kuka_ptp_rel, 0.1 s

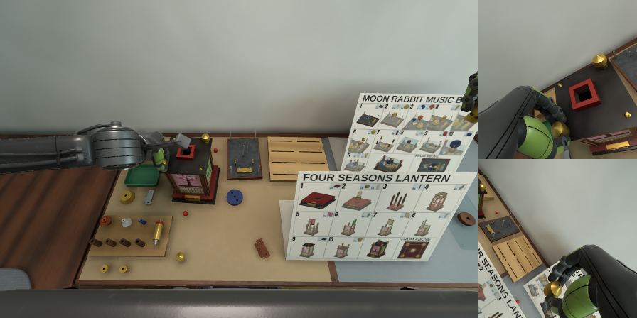R joints 93 95 -57 115 106 -85 1, 351 -396 456, 0 0 -100, 92 40 0, 18, tips 15 28 124, 24 61 125, 6 61 126, -10 43 56, -22 42 51. L joints 83 58 -100 135 39 -83 94, 409 206 214, -1 0 -100, -98 -20 0, 18, tips 16 -29 124, 24 -61 126, 6 -63 125, -10 -40 63, -21 -39 57. Torso joints 474. Base. Head 0 55. Camera 94 -2 682, 57 0 -82, 0 -100 0

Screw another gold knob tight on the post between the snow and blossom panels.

R: PTP_REL {A1 0.00, A2 -0.12, A3 0.02, A4 -0.10, A5 -0.04, A6 -0.06, A7 0.01}
R: GRIP(3.3)
L: PTP_REL {A1 1.85, A2 2.86, A3 -1.77, A4 -1.27, A5 3.30, A6 8.89, A7 -11.92}
L: GRIP(2.9)
